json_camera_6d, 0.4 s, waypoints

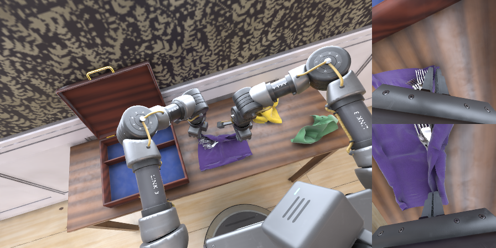R 242 60 924, 14 49 86, -26 -82 51, 2. L 64 49 962, 15 48 86, 33 -85 41, 7. Base. Camera 883, -15 -49 -86
{"right": {"position": [0.242, 0.060, 0.924], "rotation": [-0.956, 0.294, -0.005, -0.256, -0.823, 0.508], "gripper": 0.002}, "left": {"position": [0.064, 0.049, 0.962], "rotation": [-0.931, -0.223, 0.288, 0.331, -0.848, 0.415], "gripper": 0.007}, "base": [0.000, 0.000, 0.000]}

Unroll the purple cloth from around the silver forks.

{"right": {"position": [0.237, 0.044, 0.912], "rotation": [-0.956, 0.292, -0.004, -0.254, -0.823, 0.508], "gripper": 0.000}, "left": {"position": [0.060, 0.041, 0.955], "rotation": [-0.954, -0.160, 0.255, 0.261, -0.861, 0.436], "gripper": 0.007}, "base": [0.000, 0.000, 0.000]}
